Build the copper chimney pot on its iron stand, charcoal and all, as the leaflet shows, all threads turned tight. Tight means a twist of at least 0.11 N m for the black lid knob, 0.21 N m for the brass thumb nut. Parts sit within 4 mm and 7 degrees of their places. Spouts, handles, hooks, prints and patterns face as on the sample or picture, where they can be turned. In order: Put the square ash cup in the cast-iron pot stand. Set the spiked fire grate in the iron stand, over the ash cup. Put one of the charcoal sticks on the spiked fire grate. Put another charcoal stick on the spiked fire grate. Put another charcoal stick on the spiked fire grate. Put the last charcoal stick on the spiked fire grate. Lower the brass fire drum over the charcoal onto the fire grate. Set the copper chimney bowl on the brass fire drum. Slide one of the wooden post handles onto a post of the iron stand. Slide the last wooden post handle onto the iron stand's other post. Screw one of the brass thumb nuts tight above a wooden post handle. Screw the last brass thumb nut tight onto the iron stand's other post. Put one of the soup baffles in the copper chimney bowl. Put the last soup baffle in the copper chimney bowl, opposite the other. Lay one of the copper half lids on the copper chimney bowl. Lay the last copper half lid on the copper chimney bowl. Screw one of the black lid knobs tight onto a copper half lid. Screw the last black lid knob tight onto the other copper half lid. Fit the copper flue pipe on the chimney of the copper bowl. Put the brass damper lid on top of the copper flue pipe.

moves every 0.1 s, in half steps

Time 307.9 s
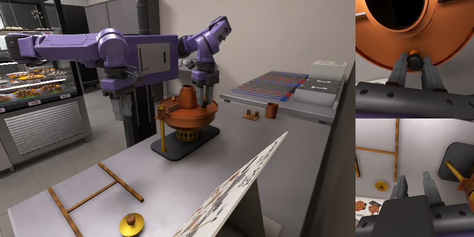C525 R453564387500600500539500592032e373511412 L525566422500600501591500540030e552496500

hold
L500500500500502498500
hold
hold
L500500500500488498500
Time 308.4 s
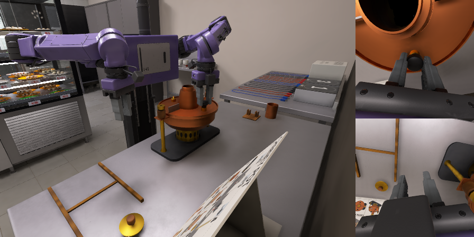C525 R453564387500600500539500592032e373511412 L525566422500600501593499538030e552495500

L500500500500468498513
L500500500500430498500
L500500500500396498500
L500498500500370498500
